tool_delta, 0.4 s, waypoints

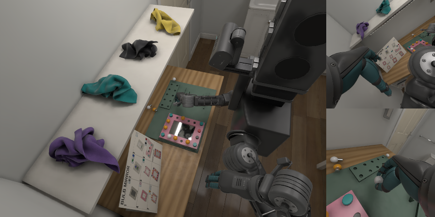R -20 1149 784, -23 97 6, -11 -9 99, 22, tips 15 27 124, 24 63 125, 6 63 125, -10 42 56. L 140 675 120, 0 100 0, 93 0 -36, 96, tips 15 12 123, 21 -106 124, 4 -106 125, -13 -107 122. Base. Camera 1250, -9 84 54, 99 11 0

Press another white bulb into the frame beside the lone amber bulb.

R456395482503533514485t502514497i499493498m500494497r500499501 L500500500
